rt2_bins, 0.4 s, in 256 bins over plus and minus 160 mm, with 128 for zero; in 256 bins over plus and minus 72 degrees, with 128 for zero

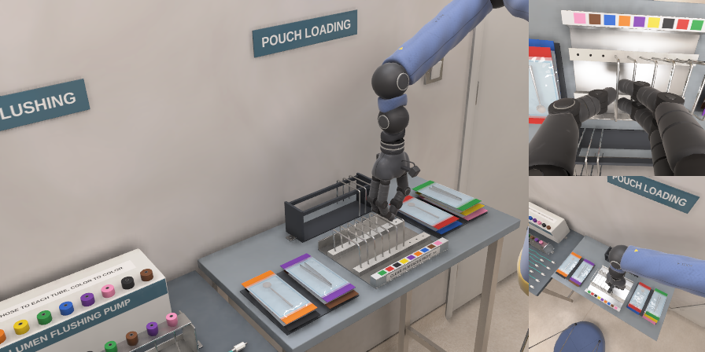R 578 -253 109, -1 1 -100, 31 95 1, 0, tips 0 -11 176, 15 10 178, -15 11 178. Base. Camera 21 936 859, 57 -69 -44, -79 -61 -6

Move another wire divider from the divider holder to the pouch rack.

0 128 128 125 128 128 128 255 128 128 128 128 128 128 128 128 128 128 128 128
